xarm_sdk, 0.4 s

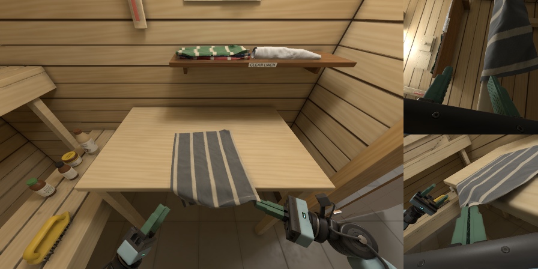R 379 -179 825, 43 90 -9, 87 -44 -22, 2. L 367 118 813, 81 -55 22, 26 0 -97, 57. Base. Head 0 42. Camera 216 0 1261, 74 0 -67, 0 -100 0
right.set_servo_cartesian([379.4, -179.5, 825.0, -111.2, -76.2, -4.9])
right.set_gripper_position(14)
left.set_servo_cartesian([366.8, 117.7, 812.8, -77.2, 8.0, -122.3])
left.set_gripper_position(440)
base.move(0.0, 0.0, 0.0)
head.move(-0.1, 42.0)

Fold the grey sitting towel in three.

right.set_servo_cartesian([379.4, -179.5, 825.1, -111.2, -76.2, -4.9])
right.set_gripper_position(2)
left.set_servo_cartesian([353.1, 99.9, 764.9, -64.2, 13.9, -116.9])
left.set_gripper_position(463)
base.move(0.1, 0.0, 0.0)
head.move(-0.2, 41.9)
